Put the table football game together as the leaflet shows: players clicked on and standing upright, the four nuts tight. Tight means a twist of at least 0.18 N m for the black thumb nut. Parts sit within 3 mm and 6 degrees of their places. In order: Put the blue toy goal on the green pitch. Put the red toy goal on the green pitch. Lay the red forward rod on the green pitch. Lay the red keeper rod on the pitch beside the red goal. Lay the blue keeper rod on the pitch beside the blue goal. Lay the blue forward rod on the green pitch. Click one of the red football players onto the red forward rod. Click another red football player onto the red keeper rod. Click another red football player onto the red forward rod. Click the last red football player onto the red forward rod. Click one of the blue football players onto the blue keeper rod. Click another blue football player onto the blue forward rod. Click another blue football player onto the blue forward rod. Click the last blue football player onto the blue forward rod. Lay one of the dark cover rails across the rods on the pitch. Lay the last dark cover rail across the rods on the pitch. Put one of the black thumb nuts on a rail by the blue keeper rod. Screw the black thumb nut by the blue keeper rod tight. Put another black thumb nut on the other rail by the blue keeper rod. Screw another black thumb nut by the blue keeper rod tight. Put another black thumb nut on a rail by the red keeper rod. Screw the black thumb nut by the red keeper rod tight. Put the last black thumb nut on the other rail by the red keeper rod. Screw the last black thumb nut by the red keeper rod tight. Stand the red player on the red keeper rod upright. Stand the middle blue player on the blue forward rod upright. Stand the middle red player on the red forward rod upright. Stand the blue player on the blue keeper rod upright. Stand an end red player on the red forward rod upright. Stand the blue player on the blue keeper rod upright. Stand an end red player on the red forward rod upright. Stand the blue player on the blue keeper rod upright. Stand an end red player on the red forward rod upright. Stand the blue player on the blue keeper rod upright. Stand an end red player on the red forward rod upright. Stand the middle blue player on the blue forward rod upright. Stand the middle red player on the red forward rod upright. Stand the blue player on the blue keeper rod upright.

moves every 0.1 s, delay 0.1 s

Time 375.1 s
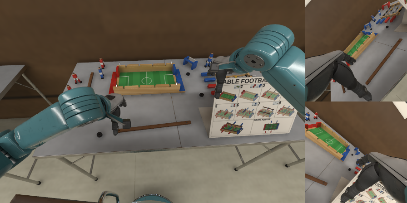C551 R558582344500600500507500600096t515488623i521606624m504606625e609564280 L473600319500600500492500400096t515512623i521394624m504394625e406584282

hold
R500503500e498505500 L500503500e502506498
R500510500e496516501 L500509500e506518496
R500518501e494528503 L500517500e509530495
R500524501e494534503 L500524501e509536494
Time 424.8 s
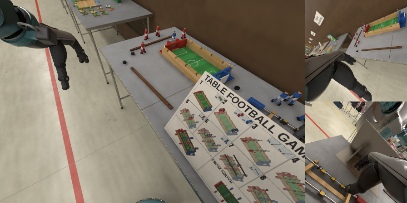C551 R620598303500600500419500442063t515508625i521586626m504585625e634539252 L449556329500600497492497400096t515512623i521394624m504394625e385539285

R500502500
R500514499
R500528499
R500539498
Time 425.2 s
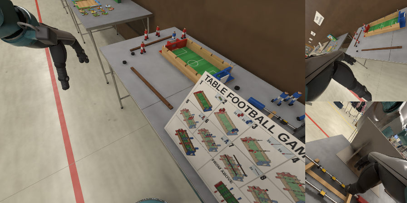C551 R620606302499600500419500442063t515508625i521586626m504585625e634541252 L449556329500600497492497400096t515512623i521394624m504394625e385539285

R500544498
R500538498500499499500
R500527499
R500514499
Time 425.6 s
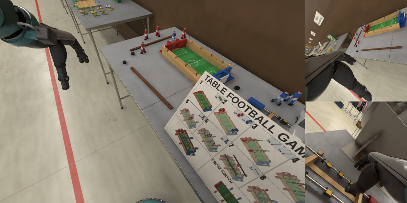C551 R620619302500600500419500441063t515508625i521586626m504585625e632546255 L449556329500600497492497400096t515512623i521394624m504394625e385539285

hold
hold
hold
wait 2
R500511500t500503500i500499500m500497500
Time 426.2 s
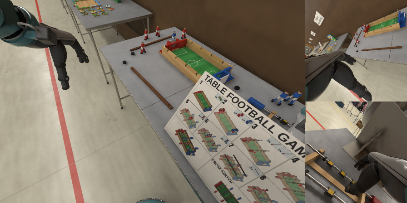C551 R620620302500600500419500441063t515508625i521586626m504585625e632547255 L449556329500600497492497400096t515512623i521394624m504394625e385539285

R501522500t500509500i500493500m500492500
R501525500t500512500i500490500m500488500
R500519500500501500500t500511500i500489500m500488500
R500510500t500510500i500488500m500488500
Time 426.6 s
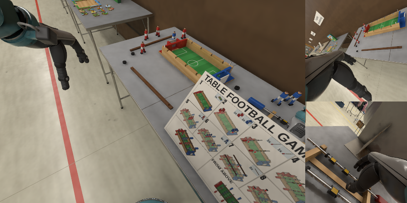C551 R620628301500600500419500441044t515517625i521578626m504575625e630551257 L449556329500600497492497400096t515512623i521394624m504394625e385539285

R500504500500500500500t500510500i500488500m500495500
Rt500503500i500493500m500495500
Rt500504500i500496500m500496500
Rt500503499i500496499m500498500
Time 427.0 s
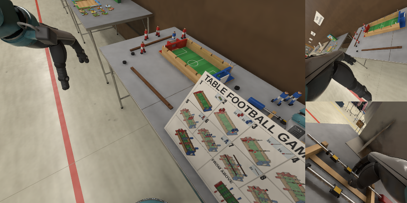C551 R620630302500600500419500442024t515526625i521565626m504565625e630551257 L449556329500600497492497400096t515512623i521394624m504394625e385539285

Rt501509498i500493498m500498499
Rt500502500i500500499m500499500
Rt500503500i500496500m500495500
Rt499502501i500498501
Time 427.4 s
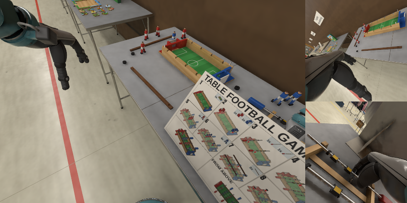C551 R620630302500600500419500442016t516531624i521561625m504563625e630551257 L449556329500600497492497400096t515512623i521394624m504394625e385539285

Rt500504500m500495500
Rt500504500i500495500m500495500
Rt500505500i500495500m500495500
Ri500494500m500495500
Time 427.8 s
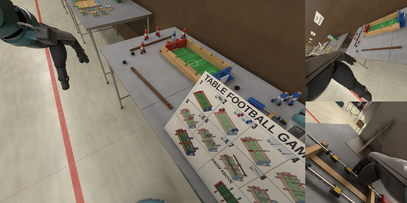C551 R620630302500600500419500442006t515536624i521556626m504557626e630551257 L449556329500600497492497400096t515512623i521394624m504394625e385539285

Rt500504500i500499500m500500499
Rt500501500i500497499m500499499
Rt500504498i500495498m500497499
Rt500505498i499494498m500496499
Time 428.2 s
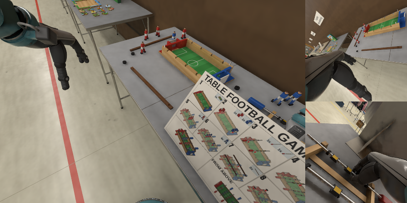C551 R620630301500600500419500442002t515538624i521555626m504556626e630551257 L449556329500600497492497400096t515512623i521394624m504394625e385539285

R500492500i499494498e502493500
R500478501500502500500t500505498
R501470506500508500500
R502470513500518500500t501506498i500496499
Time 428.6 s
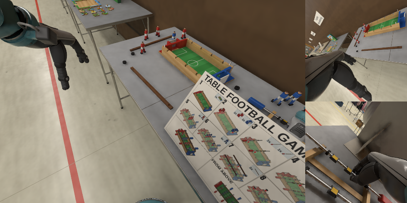C551 R620623303500600500416500446002t515538624i521553625m504555625e632548256 L449556329500600497492497400096t515512623i521394624m504394625e385539285

R503474519500526501500
R504478521500529501500
R504479522500529500500
R504479522500530500500
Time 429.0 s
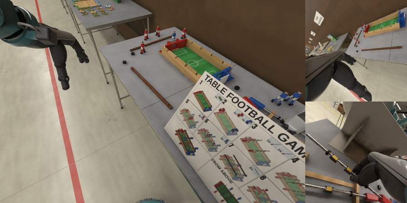C551 R622612312500600500401500488001t515538624i521553626m504555625e633545254 L449556329500600497492497400096t515512623i521394624m504394625e384539285

R504480521500530500500
R504480521500530500500
R504479521501529500500
R504479522501530500500e504489490
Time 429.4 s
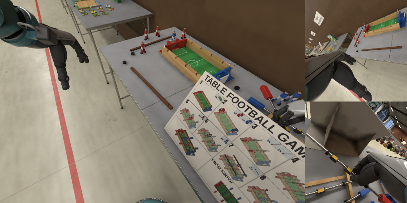C551 R623603321500600500405500532001t515538624i521553626m504555625e634542250 L449556329500600497492497400096t515512623i521394624m504394625e385539285

R503480521500530500500
R503481521500530500500
R502483519500530500500
R501484517501531500500
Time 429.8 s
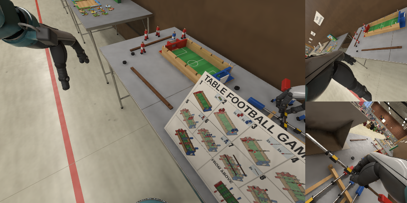C551 R624596330500600499428501570001t515538624i521553626m504555625e636539247 L449556329500600497492497400096t515512623i521394624m504394625e384539285

R500489511501532500500
R501495504501533500500
R501499499500534501500
R501500497500535501500
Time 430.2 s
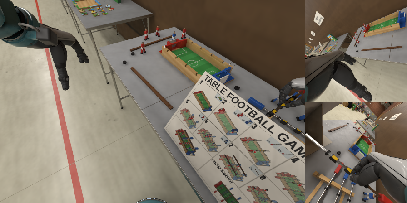C551 R625594332500600500469500595001t515538624i521553626m504555625e637537240 L449556329500600497492497400096t515512623i521394624m504394625e384539285

R501501497500535500500
R502502496500534500500
R504503494500534500500
R505503492500534500500
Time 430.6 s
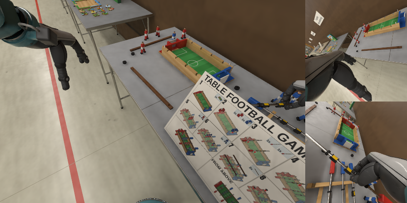C551 R626595330500600499518500598001t515538624i521553626m504555625e638536236 L449556329500600497492497400096t515512623i521394624m504394625e384539285

R505503492501534500500
R505504491501534500500
R505505491500534500500
R506504491500534500500
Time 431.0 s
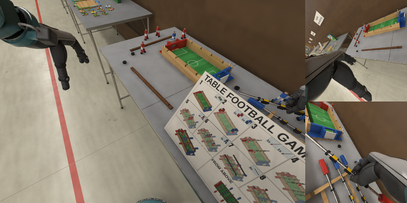C551 R628597326500600500563500578001t515538624i521553626m504555625e638537237 L449556329500600497492497400096t515512623i521394624m504394625e384539285

R506505492500533500500e498501516
R504506492500530500500
R504506494499525500500
R503509495499519500500
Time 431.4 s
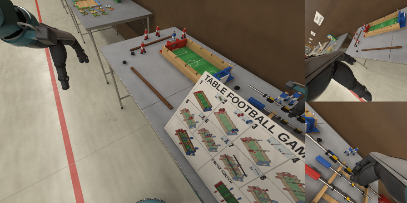C551 R630599323500600500587500549001t515538624i521553626m504555625e637538243 L449556329500600497492497400096t515512623i521394624m504394625e385539285

R501507497500511500500
hold
R500500500
R500500500
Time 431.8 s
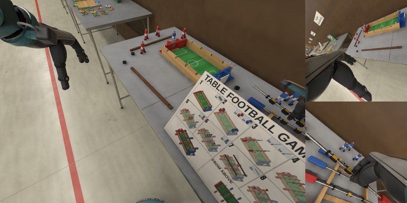C551 R630601322500600500591500540001t515538624i521553626m504555625e636538245 L449556329500600497492497400096t515512623i521394624m504394625e385539285

hold
B501501500
B504503500
B509507500
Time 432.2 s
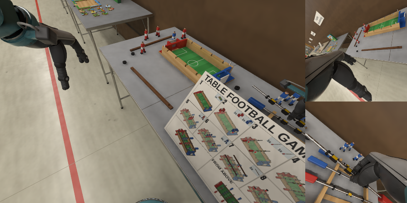C551 R630601322500600500591500541001t515538624i521553626m504555625e636539245 L449556329500600497492497400096t515512623i521394624m504394625e385539284

B516512500
B523517500
B530521499
B535525499
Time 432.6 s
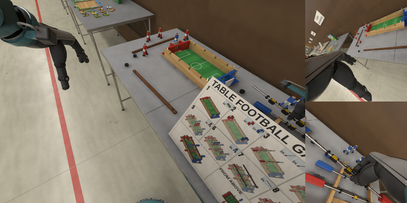C551 R630601322500600500591500541001t515538624i521553626m504555625e637539243 L449556329500600497492497400096t515512623i521394624m504394625e386539283

B540529500
B544533500
B548535499
B551537499
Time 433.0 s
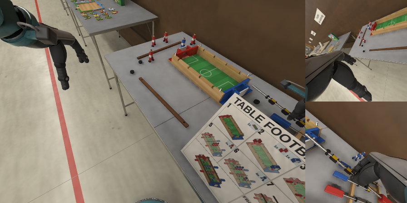C551 R631601322500600500591500541001t515538624i521553626m504555625e636539245 L449556329500600497492497400096t515512623i521394624m504394625e385539285

B553539499
B555540499
B556540499
B555540499
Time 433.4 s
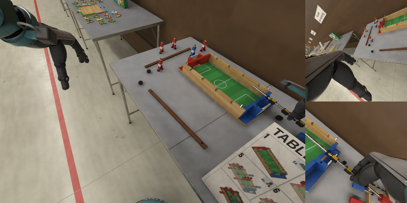C551 R631601322500600500591500541001t515538624i521553626m504555625e636539245 L449556329500600497492497400096t515512623i521394624m504394625e385539285

B553539500
B552538500
B549536499
B546534499
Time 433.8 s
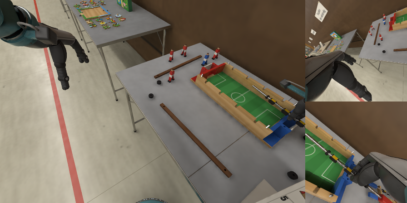C551 R631601322500600500591500541001t515538624i521553626m504555625e638538242 L449556329500600497492497400096t515512623i521394624m504394625e386539282

B542530499
R500499499500501500500 B537527500
B531523500
R501499499500500500500 B525518500
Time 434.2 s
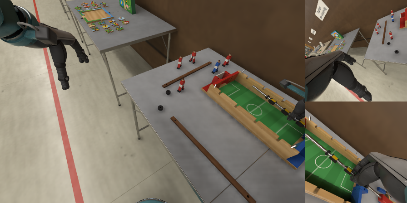C551 R630601322500600500592500540001t515538624i521553626m504555625e636539245 L449556329500600497492497400096t515512623i521394624m504394625e385539284

R501499499 B519514499
B513509499
B506504500
hold
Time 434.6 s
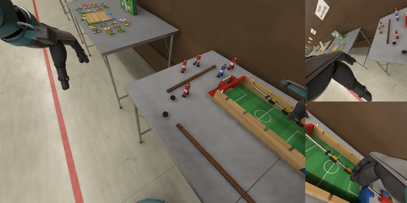C551 R631601322500600500592500540001t515538624i521553626m504555625e636538245 L449556329500600497492497400096t515512623i521394624m504394625e385539284

hold
hold
hold
hold
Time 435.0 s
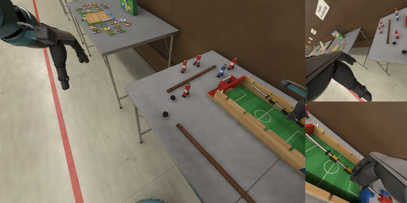C551 R631601322500600500592500540001t515538624i521553626m504555625e636539245 L449556329500600497492497400096t515512623i521394624m504394625e385539285

hold
R500494501500507500500
R501489503500515500500
R501492505500523500500
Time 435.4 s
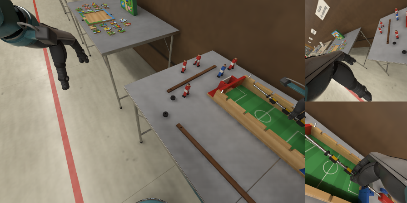C551 R631599323500600500595500531001t515538624i521553626m504555625e635539248 L449556329500600497492497400096t515512623i521394624m504394625e385539285

R502499505500530500500
R502505505500533500500
R502507506500534500500
R501507506500534500500
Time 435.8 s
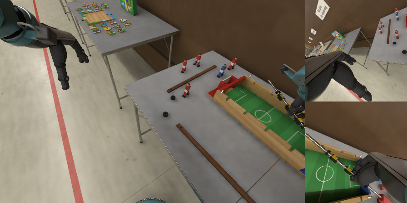C551 R632601325500600500598501478001t515538624i521553626m504555625e630542260 L449556329500600497492497400096t515512623i521394624m504394625e385539285

R502507506499533500500e483506530
R502508506499533500500e482505528
R502507506500533499500e481506526
R501507505500531499500
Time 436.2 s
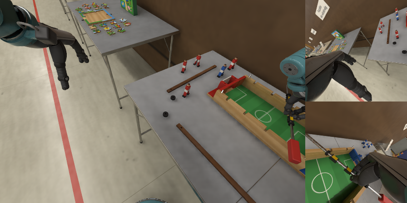C551 R632604327500600500580500439001t515538624i521553626m504555625e623544272 L449556329500600497492497400096t515512623i521394624m504394625e385539285

R501506505500528500500
R501506504500522500500
R502504502500516499500
R501501501500508499500
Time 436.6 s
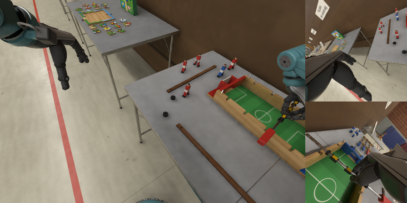C551 R633606329500600500555500416001t515538624i521553626m504555625e616547279 L449556329500600497492497400096t515512623i521394624m504394625e385539285

hold
hold
hold
hold
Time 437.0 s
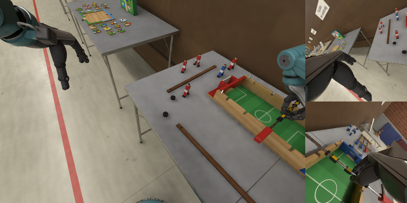C551 R633606329500600500553500415001t515538624i521553626m504555625e615547280 L449556329500600497492497400096t515512623i521394624m504394625e385539285

R501508500500501501500
R501517499500502501500
R501520499500502501500
R501517500
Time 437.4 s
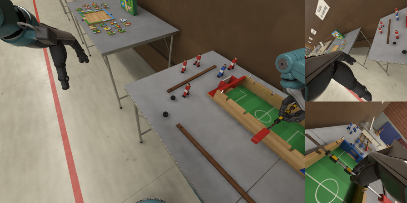C551 R633613329499600500551500414001t515538624i521553626m504555625e614550281 L449556329500600497492497400096t515512623i521394624m504394625e384539285

R500509500
R499503500500500500500
R500500500
hold
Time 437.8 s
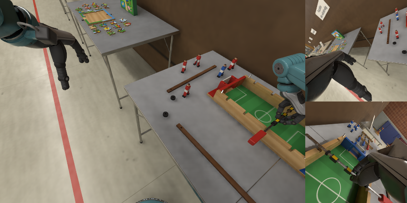C551 R633615329499600500551500414001t515538624i521553626m504555625e613551281 L449556329500600497492497400096t515512623i521394624m504394625e385539285

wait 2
R500500500
R500502500499501500500
R500503500
R499502500
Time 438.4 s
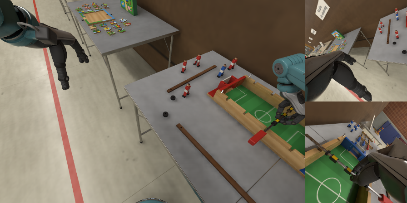C551 R633615329499600499550500414001t515538624i521553626m504555625e612552282 L449556329500600497492497400096t515512623i521394624m504394625e385539285

R500502499
R500503500
R500504500
R499505500
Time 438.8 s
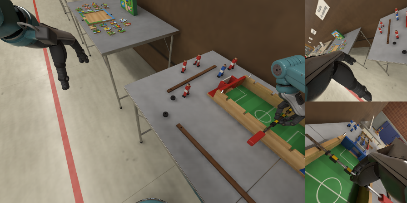C551 R633617329499600499550500414001t515538624i521553626m504555625e611552282 L449556329500600497492497400096t515512623i521394624m504394625e385539285

R500505500
R500505500
R500505500
R500505500
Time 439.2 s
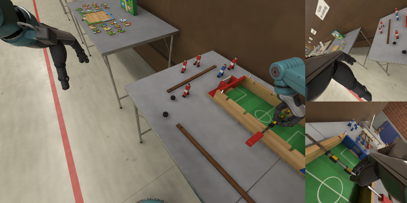C551 R633619329499600499550500414001t515538624i521553626m504555625e611553283 L449556329500600497492497400096t515512623i521394624m504394625e385539285

hold
hold
Ri500495498m500499500
hold
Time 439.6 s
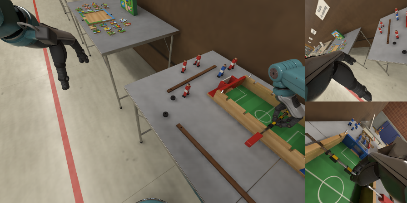C551 R633620329499600499550500414000t515538624i521553626m504554625e610554283 L449556329500600497492497400096t515512623i521394624m504394625e385539285

hold
R500500500t500502500i499498500
Rt499500500i499500500m500500499
Rt500499500i500501500m500501500
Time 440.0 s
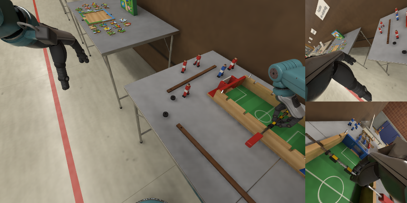C551 R633620329499600499550500414001t515538624i521553626m504554625e610554283 L449556329500600497492497400096t515512623i521394624m504394625e385539285

Rt500498500i500502500m500502500
Rt500498500i500503500m500503500
Rt500497500i500503500m500504500
Rt500492500i500511500m500509500
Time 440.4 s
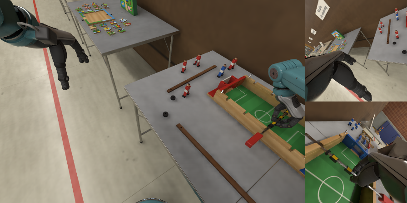C551 R633620329499600499550500414006t515535624i521556626m504557625e610554283 L449556329500600497492497400096t515512623i521394624m504394625e385539285

Rt500492500m500509500
Ri500508500
hold
hold
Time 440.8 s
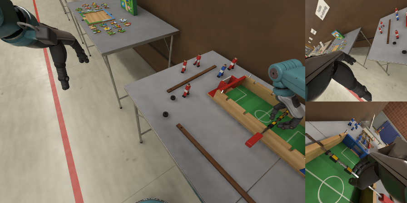C551 R633620329499600499550500414023t515528624i521566626m504566625e610554283 L449556329500600497492497400096t515512623i521394624m504394625e385539285

hold
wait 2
R500492500
R500480500500499500500
R500473501500492500500
